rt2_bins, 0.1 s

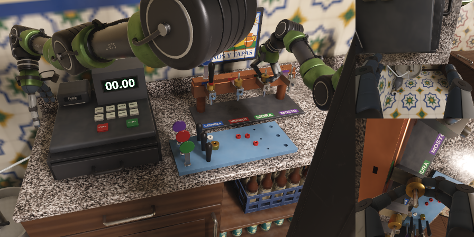R 681 -239 1076, -2 -1 -100, -86 -51 2, 25, tips 0 -21 128, 12 21 131, -12 21 130. L 581 627 1149, 0 0 -100, -99 12 0, 126, tips 0 75 145, 12 -74 147, -12 -74 147. Base. Camera -289 327 1687, 79 -15 -60, -21 -98 -4

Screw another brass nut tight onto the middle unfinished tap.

0 128 128 128 128 127 125 234 128 125 129 128 131 129 128 131 129 128 128 128 128 128 128 0 128 128 128 128 128 128 128 128 128 128 128 128
